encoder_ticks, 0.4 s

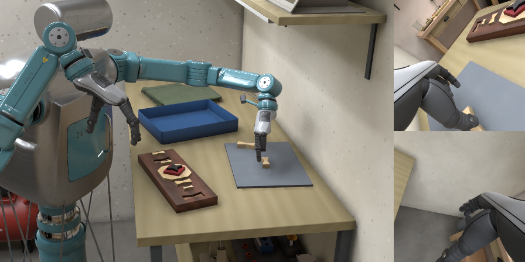R joints 98 60 -34 114 79 -115 42, 462 -329 1154, 0 0 -100, 100 0 0, 96, tips 15 -12 123, 21 106 124, 4 106 125. L joints 88 43 -72 60 111 -74 -64, 616 272 884, 0 -2 -100, -26 97 -2, 44, tips 15 -6 124, 15 -87 125, 6 -44 74. Torso joints 222. Base. Camera 1051 -1198 1588, -38 84 -38, 91 41 1
3164,2726,1667,3342,2947,736,2523,96,15,-12,123,21,106,124,4,106,125,3053,2538,1224,2732,3312,1207,1321,44,15,-6,124,15,-87,125,6,-44,74,222,0,0,2048

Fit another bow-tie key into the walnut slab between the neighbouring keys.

3167,2726,1667,3341,2948,734,2523,96,15,-12,123,21,106,124,4,106,125,3047,2544,1226,2677,3310,1230,1324,44,15,-6,124,15,-88,125,6,-44,74,221,0,0,2048
